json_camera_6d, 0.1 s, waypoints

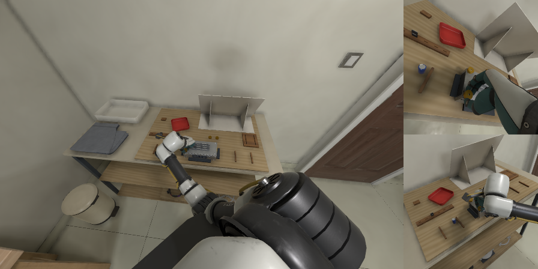R -98 92 803, -1 70 71, 37 -66 65, 15, tips 15 33 124, 24 64 125, 6 61 124, -10 40 61, -21 40 55. Base. Head -39 45. Camera 719, 0 -70 -72
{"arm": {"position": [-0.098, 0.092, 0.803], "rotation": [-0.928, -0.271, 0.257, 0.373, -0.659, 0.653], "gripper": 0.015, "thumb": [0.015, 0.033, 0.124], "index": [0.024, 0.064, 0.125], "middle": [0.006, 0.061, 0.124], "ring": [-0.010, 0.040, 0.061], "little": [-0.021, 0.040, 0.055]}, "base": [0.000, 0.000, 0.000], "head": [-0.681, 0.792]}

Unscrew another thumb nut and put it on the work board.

{"arm": {"position": [-0.098, 0.092, 0.803], "rotation": [-0.995, 0.066, -0.071, -0.097, -0.710, 0.697], "gripper": 0.001, "thumb": [0.018, 0.060, 0.112], "index": [0.021, 0.047, 0.119], "middle": [0.006, 0.049, 0.119], "ring": [-0.010, 0.040, 0.058], "little": [-0.021, 0.040, 0.053]}, "base": [0.000, 0.000, 0.000], "head": [-0.675, 0.791]}
